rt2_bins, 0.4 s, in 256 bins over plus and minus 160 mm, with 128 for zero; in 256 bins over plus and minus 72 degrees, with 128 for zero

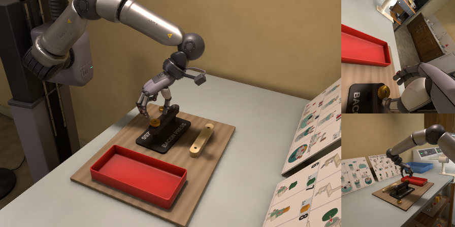R 475 -257 122, 0 0 -100, -85 -52 0, 39, tips 13 14 104, 20 65 105, 5 65 105, -8 34 55. Base. Camera 682 -906 559, -21 81 -54, 97 26 3

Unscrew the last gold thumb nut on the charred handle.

0 127 128 124 128 128 128 133 128 128 128 128 128 128 128 128 128 128 128 128 128 128 128
